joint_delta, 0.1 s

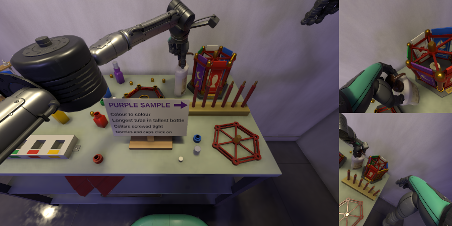R joints 120 76 -76 107 86 -91 31, 482 -341 1174, 0 1 -100, 100 -1 0, 96, tips 15 -12 123, 21 106 124, 4 106 125, -13 107 122, -28 104 102. L joints 99 -5 -85 36 61 -65 49, 710 -55 974, 1 -6 -100, -100 -2 0, 52, tips 15 -13 124, 24 -80 126, 6 -80 125, -10 -41 66, -21 -39 59. Torso joints 227. Base. Head 0 40. Camera 147 0 1274, 66 0 -75, 0 -100 0

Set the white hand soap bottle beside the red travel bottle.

L501496501494501501498500t500500500i500500500m500500500r500500500l500500500 B500500500
